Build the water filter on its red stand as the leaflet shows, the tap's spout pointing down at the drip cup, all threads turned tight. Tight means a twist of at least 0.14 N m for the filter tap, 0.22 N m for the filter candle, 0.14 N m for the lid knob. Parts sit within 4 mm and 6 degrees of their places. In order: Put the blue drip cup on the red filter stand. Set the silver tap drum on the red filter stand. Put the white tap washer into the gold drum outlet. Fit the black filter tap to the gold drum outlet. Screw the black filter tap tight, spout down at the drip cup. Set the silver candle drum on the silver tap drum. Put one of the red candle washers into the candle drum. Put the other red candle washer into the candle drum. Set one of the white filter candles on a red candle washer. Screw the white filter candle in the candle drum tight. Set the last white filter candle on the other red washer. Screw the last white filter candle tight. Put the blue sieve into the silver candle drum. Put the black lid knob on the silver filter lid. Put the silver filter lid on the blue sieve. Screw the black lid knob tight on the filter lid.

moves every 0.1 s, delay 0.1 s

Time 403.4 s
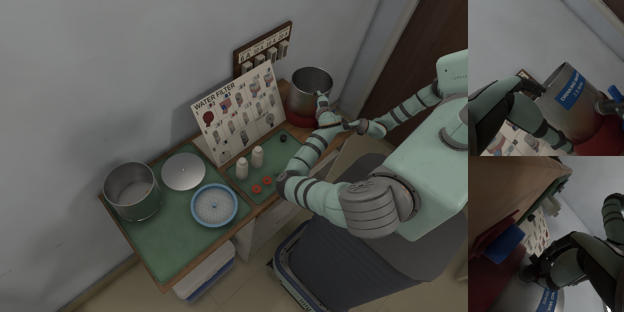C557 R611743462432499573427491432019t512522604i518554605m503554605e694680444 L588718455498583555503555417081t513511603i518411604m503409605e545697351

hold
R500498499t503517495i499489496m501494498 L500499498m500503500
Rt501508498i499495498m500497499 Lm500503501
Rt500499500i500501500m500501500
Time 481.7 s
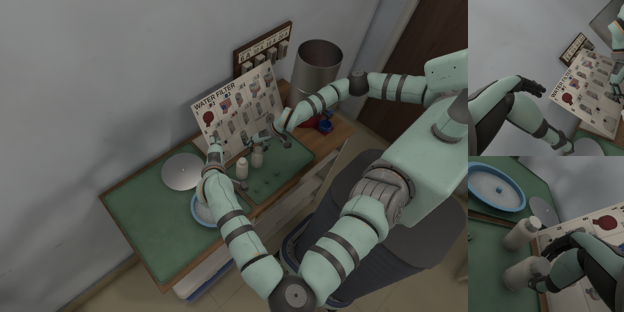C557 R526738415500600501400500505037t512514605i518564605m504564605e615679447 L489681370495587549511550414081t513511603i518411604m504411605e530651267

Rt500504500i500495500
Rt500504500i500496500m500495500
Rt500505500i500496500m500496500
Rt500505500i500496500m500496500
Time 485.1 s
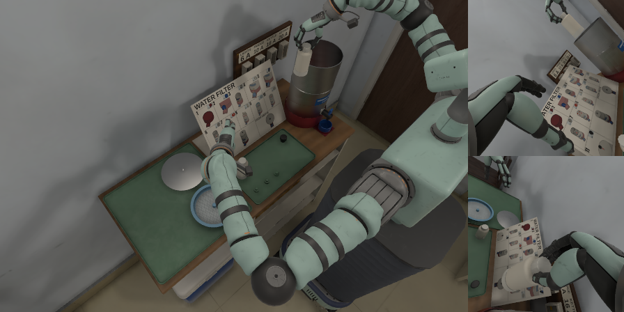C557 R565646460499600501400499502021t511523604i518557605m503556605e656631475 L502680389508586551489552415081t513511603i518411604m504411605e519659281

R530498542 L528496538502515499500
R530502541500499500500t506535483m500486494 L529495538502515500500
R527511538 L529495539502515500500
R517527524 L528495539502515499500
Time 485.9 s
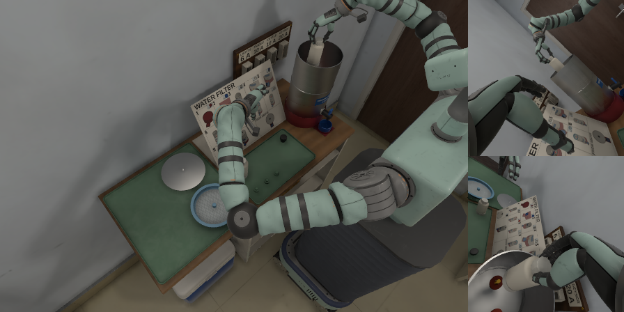C557 R580666483500600500400500500021t511523604i518557605m502556605e672646478 L527678424532583546454556431081t513511603i518411604m504411605e509674323

R499532497 L524496531501512500500
R501524498 L521496527501511500500e505497540
R501516498 L517496522501508500500e506497532
R501507498t507535484 L510497511501504500500
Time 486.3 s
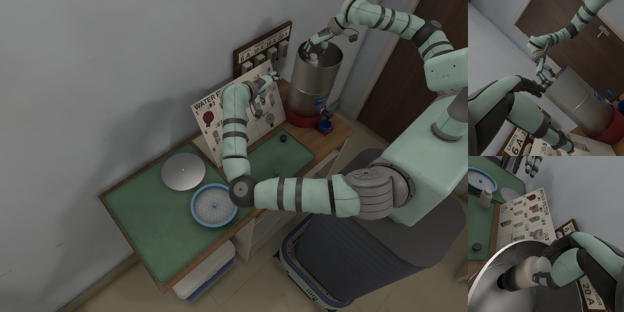C557 R579680482500600500400500500021t511523604i518557605m502556605e673653478 L536677438540582540442557441081t513511603i518411604m504411605e511673340

R501501498
L500498498501500500500
hold
hold
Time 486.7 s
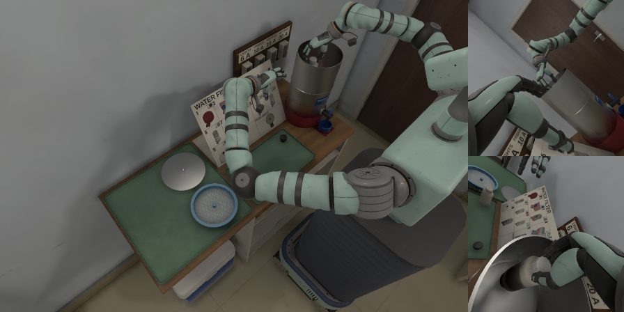C557 R579681482500600500400500500021t512522604i518557605m502555605e674653478 L538676440541582540441557443081t513511603i518411604m504411605e512674342

hold
R500498499 L500499498
R500498498 L499500498
L499499498
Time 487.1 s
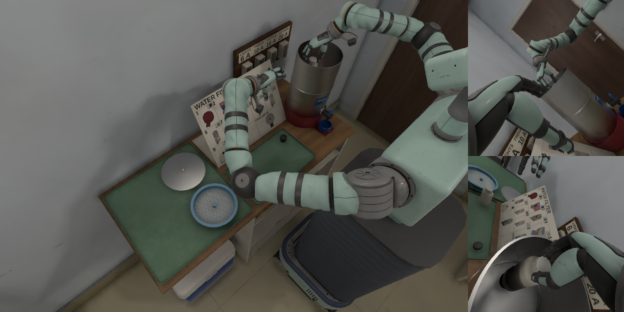C557 R579681482500600500400500500021t512522604i518557605m502555605e673653478 L537677440541582540441557443081t513511603i518411604m504411605e512674341

hold
hold
hold
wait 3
R501500498499500501500
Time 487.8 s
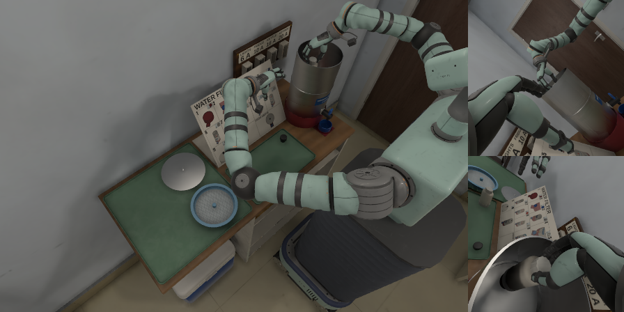C557 R579681482500600500400500500021t513522604i518557605m502555605e673653478 L537677440541582540441557443081t513511603i518411604m504411605e512674341

R502503498
R501504499
R501503499
R501503499
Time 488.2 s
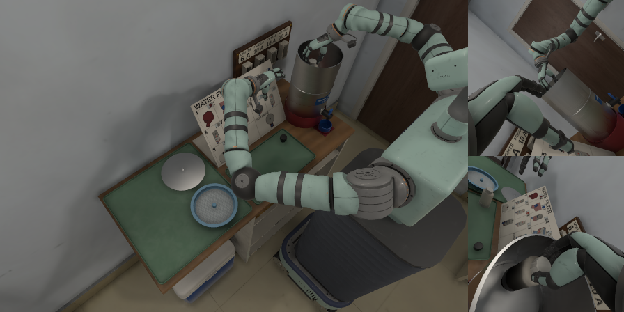C557 R579684482499600499400499500021t513522604i518557605m502555605e674655478 L537677440541582540441557443081t513511603i518411604m504411605e512674341

R501503499t504535483
hold
hold
hold
R500499499500517500500t502522492i499484495m501492497
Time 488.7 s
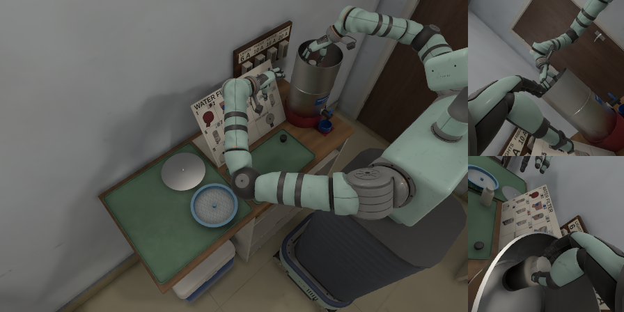C557 R579685482499600499400499500021t512522604i518557605m502555605e674655478 L537677440541582540441557443081t513511603i518411604m504411605e512674341

R501499499500534500500t500504499i500497499m500499499
R501499498500540500500t500499500i500501500m500501500e496490501
R501499498500540500500t501500500
R500499499500540500500
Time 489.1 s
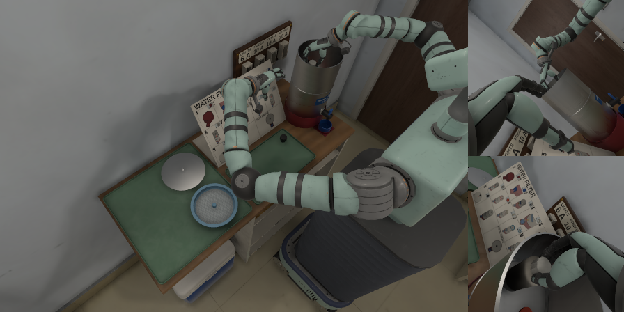C557 R579685482499600499412500547025t511520604i518558605m502557605e673650478 L537677440541582540441557443081t513511603i518411604m504411605e511674342

R500499499500540500500t502504500m501499500
R501498498500541500500t502510498i500495499m501498499
R501498498501541500500t502516496i499491498m501496499
R500498499501541500500t502518495i499488497m501494498
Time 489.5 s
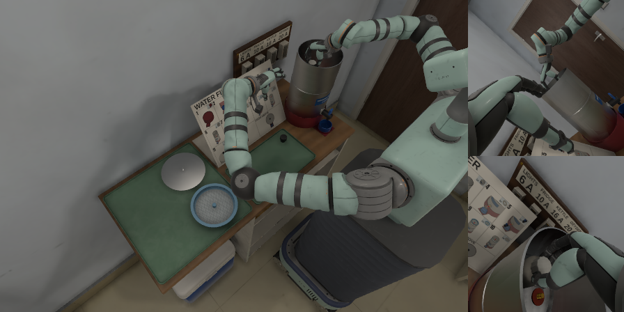C557 R579685482499600500455500589024t512522605i518559605m503558605e662643478 L537677440541582540441557443081t513511603i518411604m504411605e511674342

R500498499500540500500
R501498499500540500500t503517495
R501498498500538499500
R501498498500524499500i499490497
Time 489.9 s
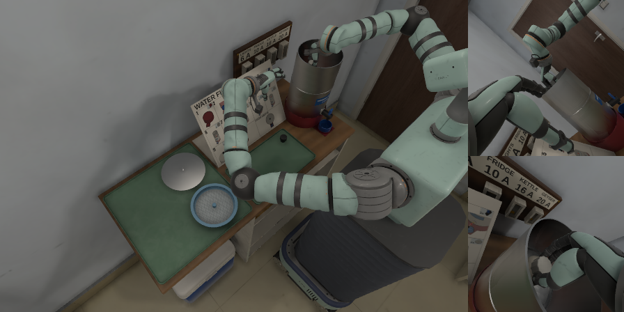C557 R579685482499600501514499599023t511522604i518558605m503557605e647632473 L537677440541582540441557443081t513511603i518411604m504411605e511674341

hold
Rt503515496
hold
hold
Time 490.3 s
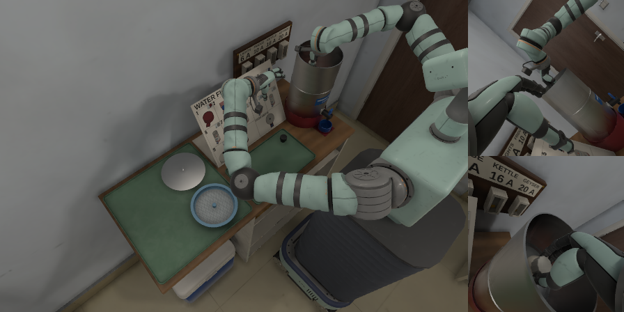C557 R579685482500600501528499596023t511522604i518558605m503557605e645630472 L537677440541582540441557443081t513511603i518411604m504411605e511674341

Rt503516495
hold
hold
hold
hold
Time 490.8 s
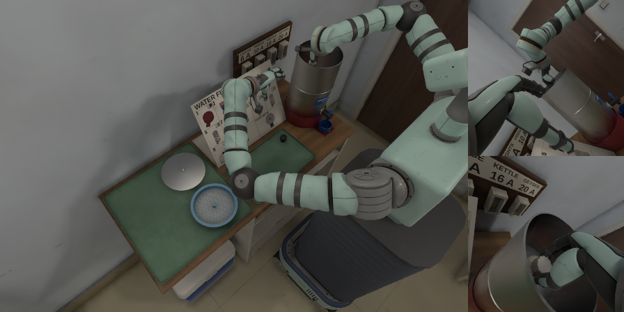C557 R579685481500600501528499596022t512523604i518558605m503557605e646631472 L537677440541582540441557443081t513511603i518411604m504411605e511674341

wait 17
Rt502516495i500489497
hold
Rt501512497i500492498m500496499
R501496500500496500500t500504499i499497499m500499499
R500496500499490500500t500499500i499501500m500501500
R500496500499475500500t500499500i499501500m500501500
R501497499500459500500t500498500i500502500m500502500
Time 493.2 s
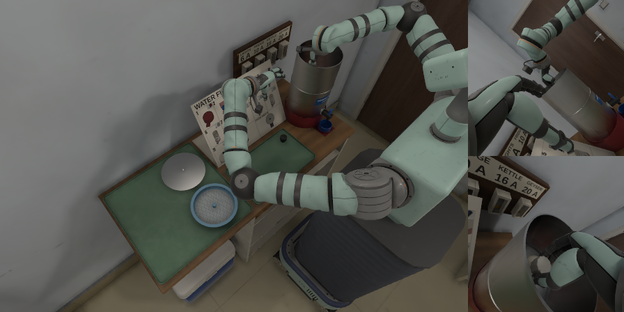C557 R579685482500600500515500599025t512521604i518560605m503559605e650634474 L537677440541582540441557443081t513511603i518411604m504411605e511674341

R502498499500453500500t500498500i500502500m500502500
R502499499500452500500t500496500i500504500m500504500
R501499499500452501500i500503500
R500499499500456501500t500497500i500501500m500502500e528526502
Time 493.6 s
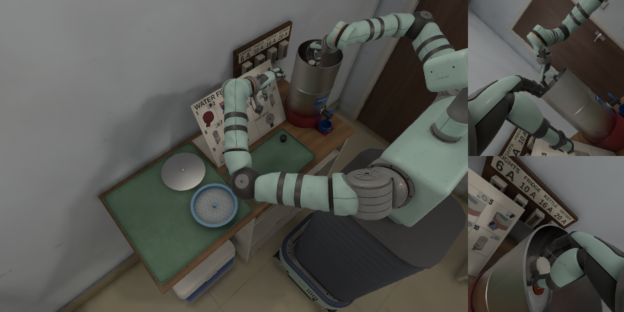C557 R579684481501600500447500585031t512518604i518563605m503562605e666646478 L537677440541582540441557443081t513511603i518411604m504411605e511674341

R500499499500472500500i500499500
R501499499500490500500
hold
Rt501500500
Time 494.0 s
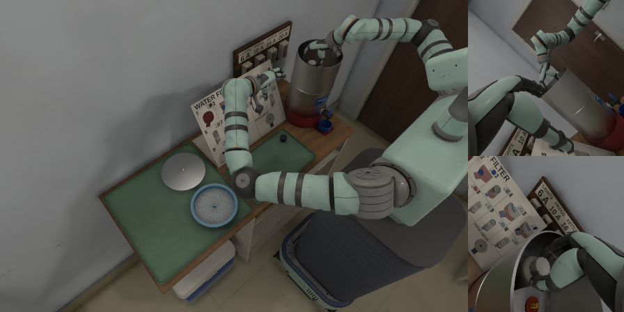C557 R579684482500600501422500562034t512516604i518563605m503563605e671650478 L537677440541582540441557443081t513511603i518411604m504411605e512674341

hold
hold
hold
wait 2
R500499498499479500500t500502500i500498500m501498500
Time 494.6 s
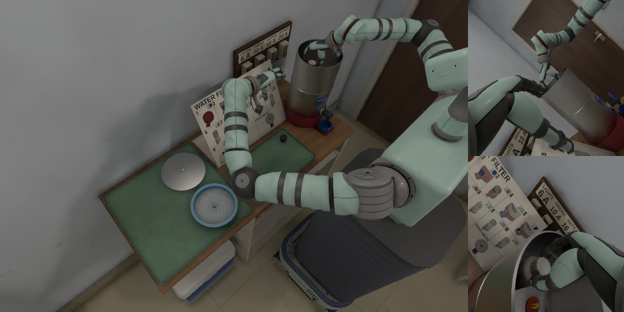C557 R579684481500600500422500562034t513516604i518562605m503563605e671650478 L537677440541582540441557443081t513511603i518411604m504411605e512674341

R500499498499460500500t500505500i500495500m501495500
R502498500500464501500i500495500
R502498500500477501500t500501500i500499500m500499500
Rt500505499i500497499m500498499
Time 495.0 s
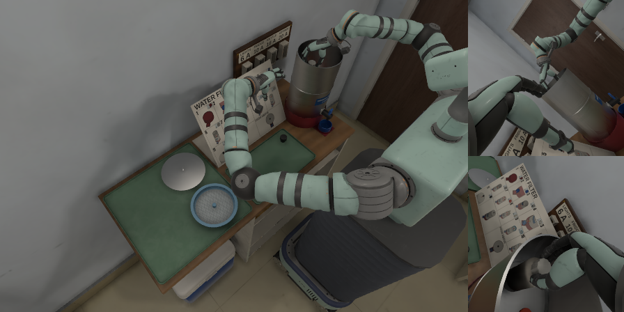C557 R579684481500600500402500521026t513520605i518559606m504559605e674655478 L537677440541582540441557443081t513511603i518411604m504411605e512674341

R500499499500503500500t500510498i500493499m500497499
R500499498500521500500t501513497i500491498m500496499
R501499499500536500500
R501499500500542500500i499493498m500495499
